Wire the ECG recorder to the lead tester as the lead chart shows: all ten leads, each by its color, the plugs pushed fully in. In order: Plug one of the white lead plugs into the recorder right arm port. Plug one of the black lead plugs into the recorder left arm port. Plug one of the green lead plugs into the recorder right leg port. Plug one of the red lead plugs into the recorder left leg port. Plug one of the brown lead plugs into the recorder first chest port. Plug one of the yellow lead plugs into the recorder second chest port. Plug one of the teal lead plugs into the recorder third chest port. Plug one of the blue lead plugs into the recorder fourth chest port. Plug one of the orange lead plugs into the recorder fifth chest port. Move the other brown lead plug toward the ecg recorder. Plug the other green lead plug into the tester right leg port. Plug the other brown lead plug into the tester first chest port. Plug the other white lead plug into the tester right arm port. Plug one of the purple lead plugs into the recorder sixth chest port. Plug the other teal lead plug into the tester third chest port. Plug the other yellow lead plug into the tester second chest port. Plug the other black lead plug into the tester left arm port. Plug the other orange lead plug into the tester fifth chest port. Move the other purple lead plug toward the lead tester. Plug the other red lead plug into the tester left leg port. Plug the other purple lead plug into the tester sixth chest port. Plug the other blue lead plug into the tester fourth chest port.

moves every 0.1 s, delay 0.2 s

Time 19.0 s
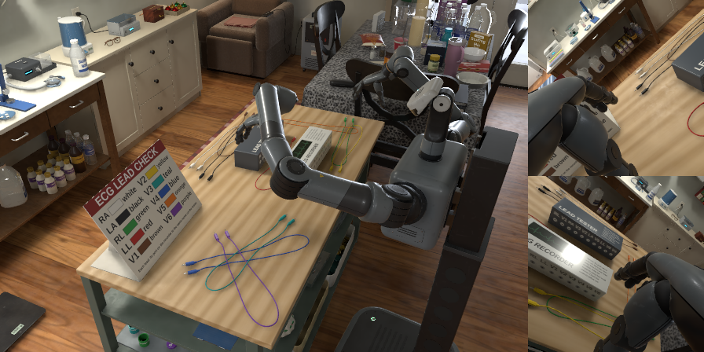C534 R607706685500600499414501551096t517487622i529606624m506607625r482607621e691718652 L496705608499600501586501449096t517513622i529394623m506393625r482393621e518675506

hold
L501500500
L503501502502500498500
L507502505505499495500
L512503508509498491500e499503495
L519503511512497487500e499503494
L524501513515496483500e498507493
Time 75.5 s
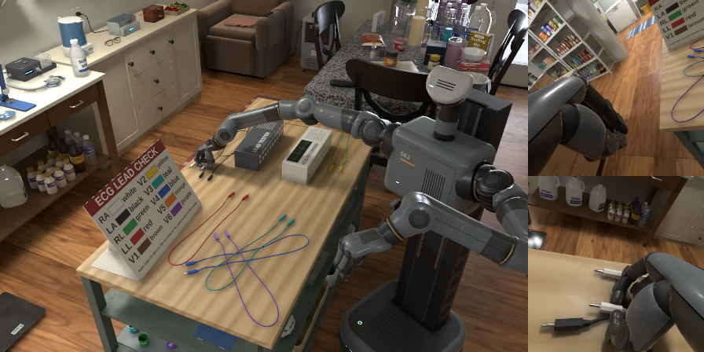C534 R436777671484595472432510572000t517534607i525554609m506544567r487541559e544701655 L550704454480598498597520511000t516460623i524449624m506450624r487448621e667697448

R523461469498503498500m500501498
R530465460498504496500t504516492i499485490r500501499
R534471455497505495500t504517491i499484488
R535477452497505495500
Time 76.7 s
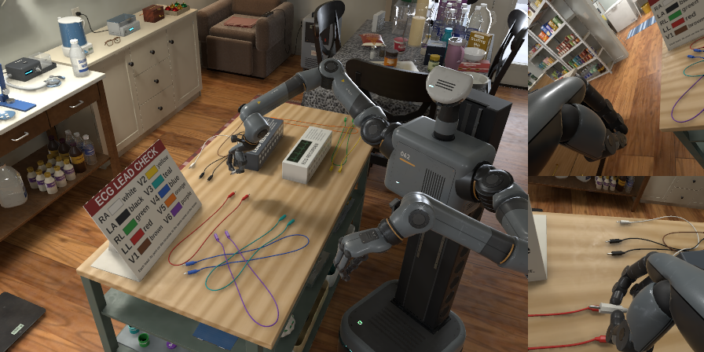C534 R477748619491593464452528583000t516534607i525554609m506545564r486543556e562667662 L550704454480598498597520511000t516460623i524449624m506450624r487448621e667697448

R527495463496505496500
R518497475497503497500
Ri499484489
Rt504515493i499486490
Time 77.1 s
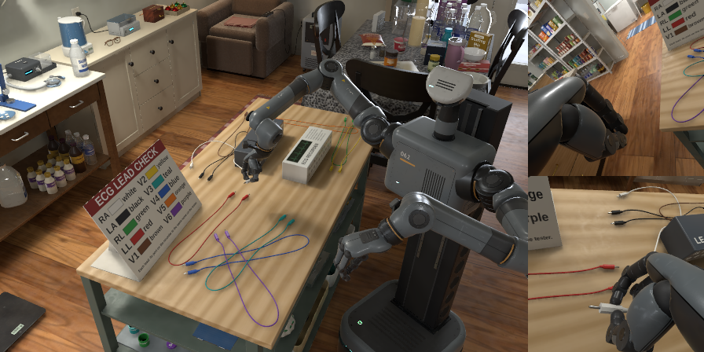C534 R490746601493591459461535585000t516534607i525554609m506545564r486543556e561667661 L550704454480598498597520511000t516460623i524449624m506450624r487448621e667697448

R500500500t503510495i499489493m500500499
Rt502508497i499492495
hold
R500498500 L500498500
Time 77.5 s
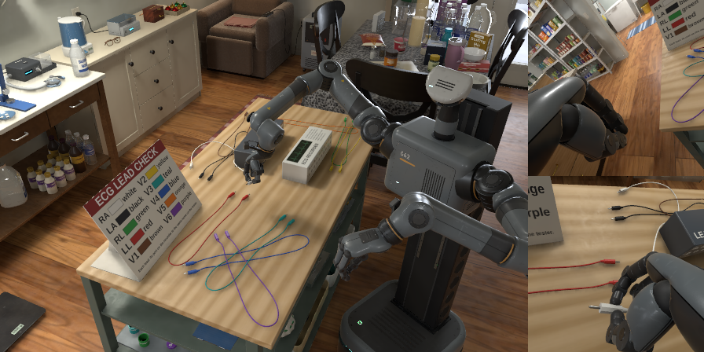C534 R491746600494591459462536585000t516534607i525554610m506545563r486543556e561668661 L550704454480598498597520511000t516460623i524449624m506450624r487448621e667697448

R500492500e500494501 L500492500e500492500
R500485500e499486501 L500484500e500484500
R500479500e499480500 L501478500e500479500
R501475500e501478500 L501475500e499478500
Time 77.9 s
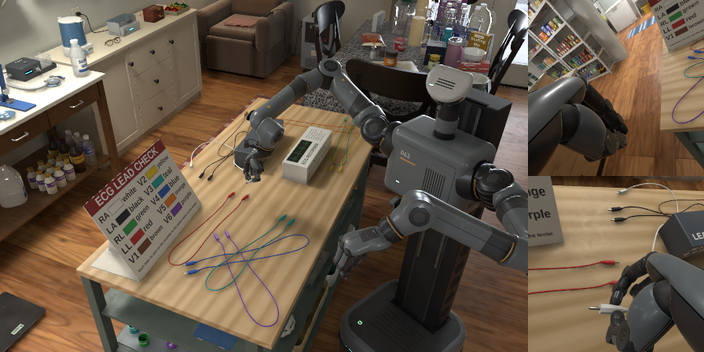C534 R491744600494591459462536585000t516534608i525554610m506545563r486543556e561667661 L550703454480598498597520511000t516460623i524449624m506450624r487448621e667696448

R501474500e502478500 L500475500e499478500
R500477500e501480500 L500478500e499479500
R500482500e500482500 L500482500e500481500
R500482500e500482500 L500482500e500482500
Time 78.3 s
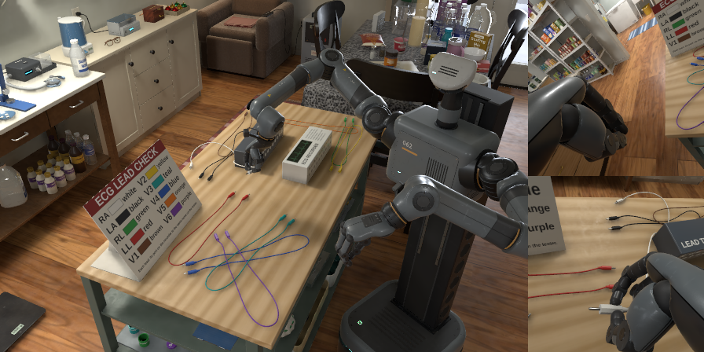C534 R491734600494591459462536585000t516534608i525554610m506545563r486543556e561658661 L550692454480598498597520511000t516460623i524449624m506450624r487448621e666686448

R500482500e500482500 L500482500e500482500
R500482500e500482500 L500482500e500482500
R500482500e500482500 L500482500e500482500
R500482500e500482500 L500483500e500483500
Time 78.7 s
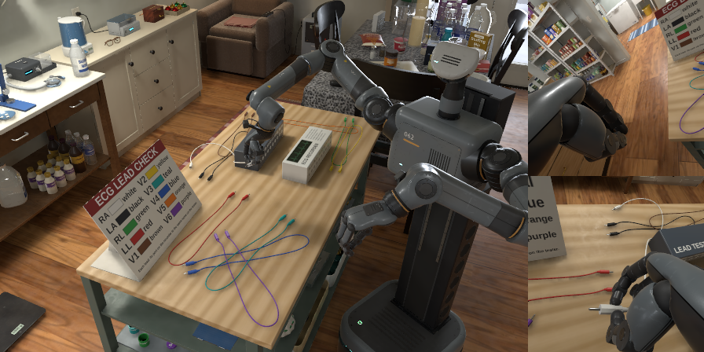C534 R491725600494591459462536585000t516534608i525554610m506545563r486543556e561650661 L550683454480598498597520511000t516460623i524449624m506450624r487448621e666678448

R500482501e500482500 L501483500e500483500
R500482500t503509496i499491494e500482501 L501482500e500482500
R500484500e499482500 L500483500e501481500
R501489500e498483500 L500488500e502484500
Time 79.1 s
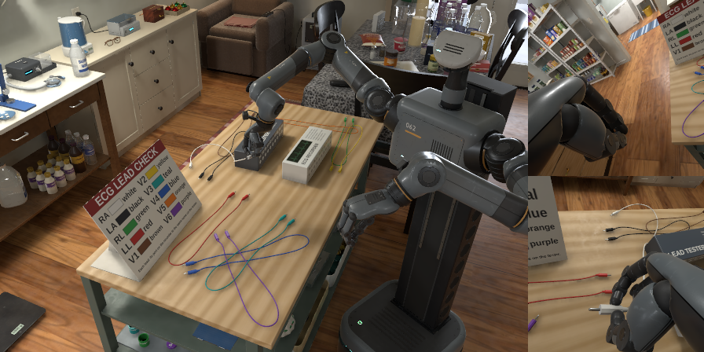C534 R491717600494591459462536585000t516534608i525554609m506545563r486543556e561642661 L550675454480598498597520511000t516460623i524449624m506450624r487448621e666670448

R500495500i499490494
Rt503510496
R500500500t503510495
Ri499490493
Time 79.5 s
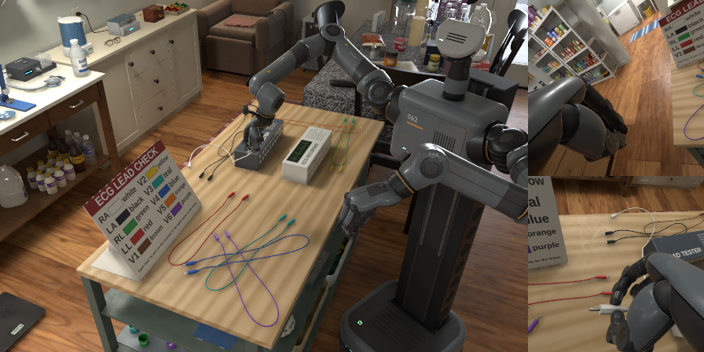C534 R491713600494591459461536585000t516534608i525553609m506545563r486543556e560635661 L550671454480598498597520511000t516460623i524449624m506450624r487448621e667664448

Rt504511495
Ri499489493
B500500497
Rt504512494 B500500488
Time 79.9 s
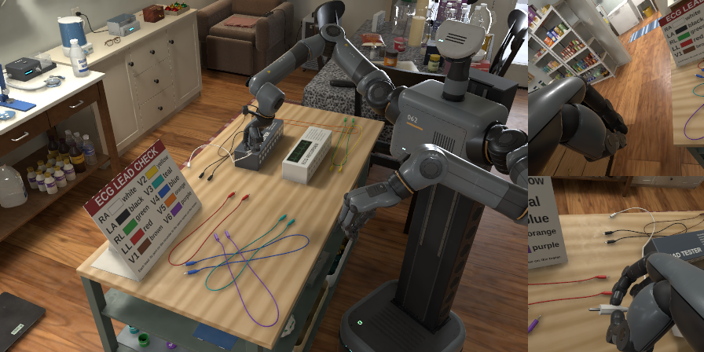C534 R491713600494591459461536585000t516534607i524553609m506545563r486543556e560635661 L550671454480598498597520511000t516460623i524449624m506450624r487448621e667664448

Ri499488492 B500500474
R500500501 L499499502 B500500461
R500500503t504513494 B500500450
L499499503 B500500442
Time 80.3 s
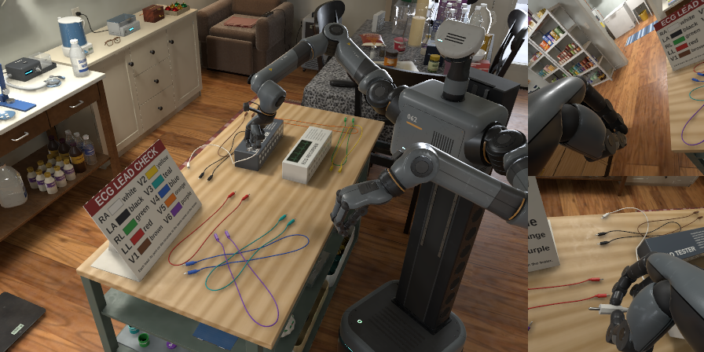C534 R492713608492591459466536587000t516534608i524553609m506545563r486543556e563636664 L545671459480598499598520507000t516460623i524449624m506450624r487448621e662664448

B500500434
Rt504513493 B500500429
R501500501i499487491 L500500500 B500500425
R501500501 B500500423
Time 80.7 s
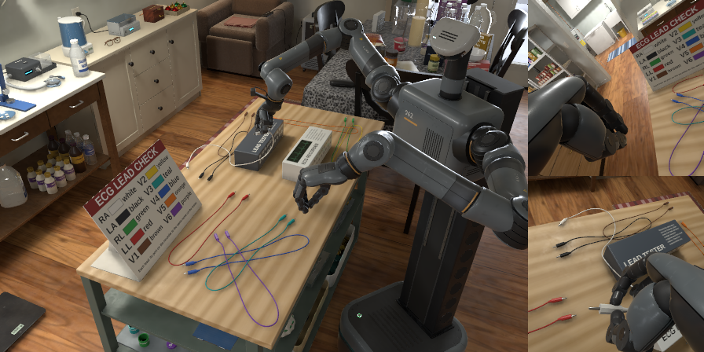C534 R500713636485591461482536592000t516534608i524553609m506545563r486543556e580635678 L524671481480598502597520489000t516460623i524449624m506450624r487448621e640664447

B500500423
B500500425
B500500430
R500499499500501500500 B500500436
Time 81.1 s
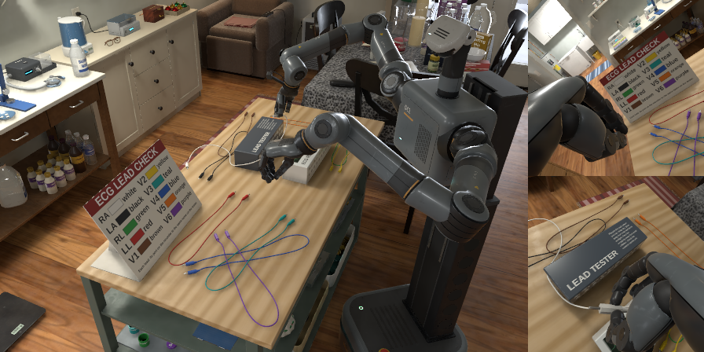C534 R518713670477591466504536593000t516534608i524553609m506545563r486543556e605635691 L505671512481598507592520467000t516460623i524449624m506450624r487448621e610664453

B500500445
R500499499500500500500 B500500456
B500500467
R500499499 L501500498 B500500479
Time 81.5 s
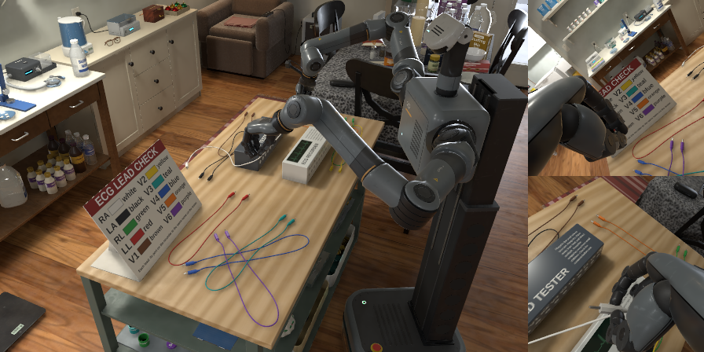C534 R537713692470591471521536591000t516534607i524553609m506545563r486543556e627635698 L496671540483598510585520450000t516460623i524449624m506450624r487448621e587664463

B500500491
R499499498t504516492i499485489 L500499497
Rt505517491i499484488
L500500499
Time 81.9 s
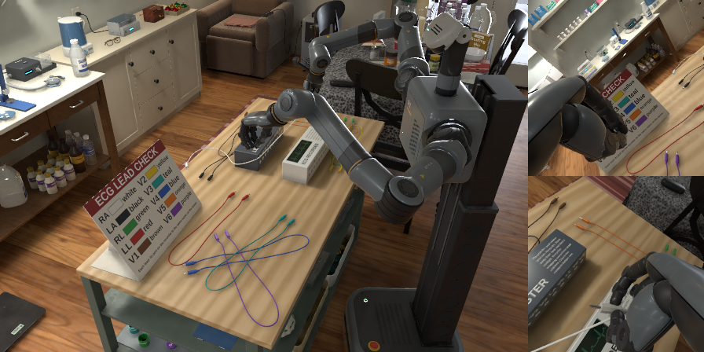C534 R543713698469591472526536589000t516534607i524554610m506545563r486543556e636635699 L494671548483598511582520446000t516460623i524449624m506450624r487448621e579664468

hold
hold
hold
hold
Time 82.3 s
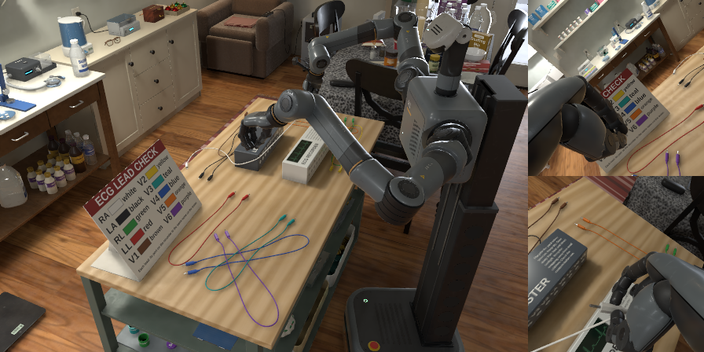C534 R543713697469591472526536590000t516534607i525554610m506545563r486543556e636636700 L494671547483598511582520446000t516460623i524449624m506450624r487448621e579664468

hold
hold
hold
hold
R499498483498502500500 L506507512
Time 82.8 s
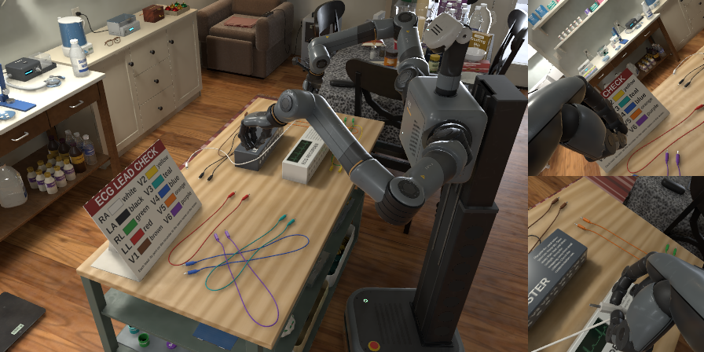C534 R543713697469591472526536590000t516534608i525554610m506545563r486543556e635636700 L494671547483598511582520446000t516460623i524449624m506450624r487448621e579664468

R498495464496504500500 L513515526500502501500
R497494449495506500500 L517522536501506502500
R497494441494507500500 L520527542502509502500
R497493437493507500500 L522531546503511503500
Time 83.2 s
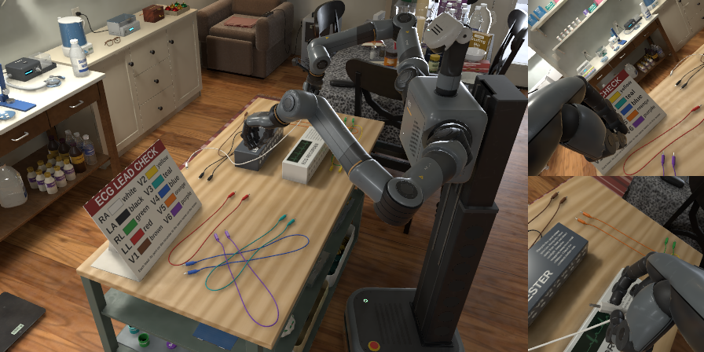C534 R543712692468590471528538588000t516534608i525554610m506545563r486543556e634637700 L496673551483598511582520446000t516460623i524449624m506450624r487448621e578666469

R497493435492507501500 L523531547504513503500
R497493434492507501500 L523532548504515503500
R498494437493507501500 L522532547504516504500
R504501442492507501500 L522532547505516504500
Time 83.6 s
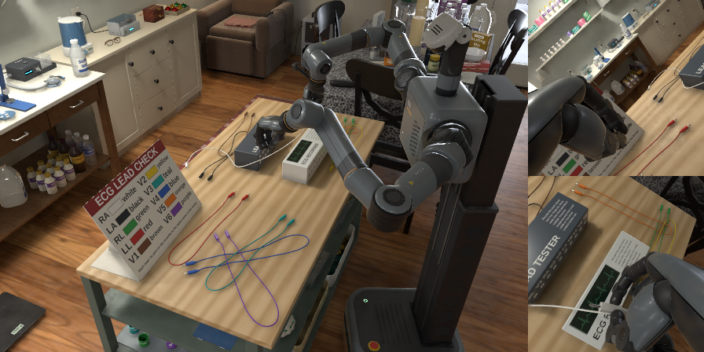C534 R541709663464587466537547580000t516534608i525554610m506545563r486543556e624645703 L506687573481597518570526434000t516460623i524449624m506450624r487448621e575675473

R513512451492508501500e478514497 L523533547505516503500e493523518
R526529472493507502500 L523532547506517503500
R537544491493506502500 L523531546506517503500
R543551499493506502500 L523532547506517502500
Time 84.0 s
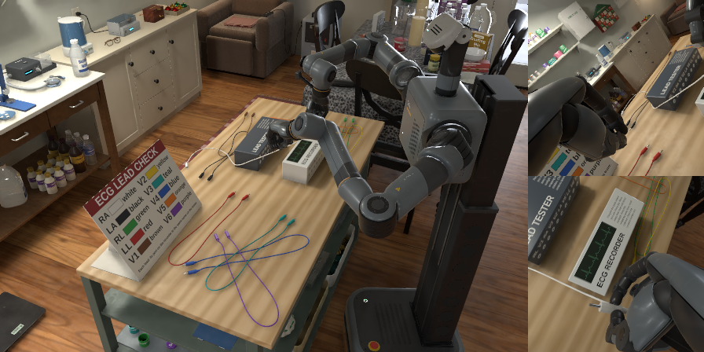C534 R543710638459582461545556570000t516534608i525554610m506545563r486543556e609655702 L515701594482594528551533421000t516460623i524449624m506450624r487448621e572686481

R543553500493506501500 L522533547506517502500
R539554499494506501500 L520535546506516502500
R533556499495506501500 L519536544506515501500
R516556502495505501500 L519536544505515500500
